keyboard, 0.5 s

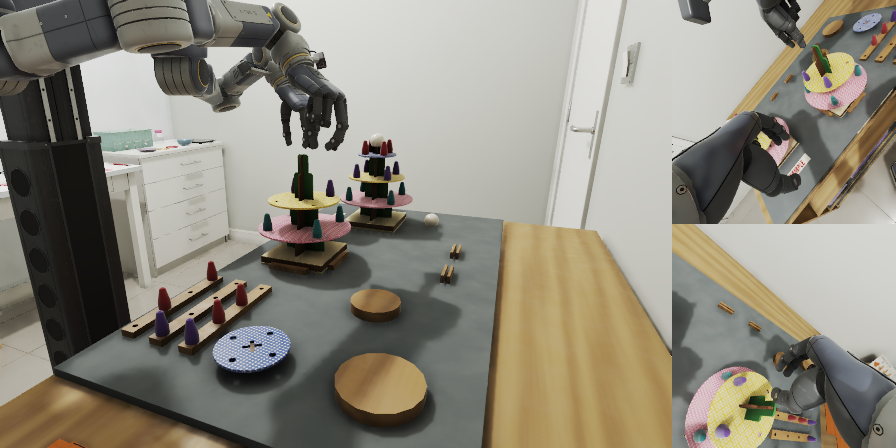R -24 83 774, -8 99 -13, 82 -1 -57, 23, tips 15 28 125, 24 66 125, 6 66 126, -10 40 66, -22 39 59. L -94 107 1024, 0 100 0, -74 0 68, 52, tips 15 -13 125, 23 -80 126, 6 -81 126, -10 -40 66, -21 -39 60. Base. Camera 326, 0 30 95, 100 0 0

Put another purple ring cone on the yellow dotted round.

R> a52 f16 s100 i2 q6 l1
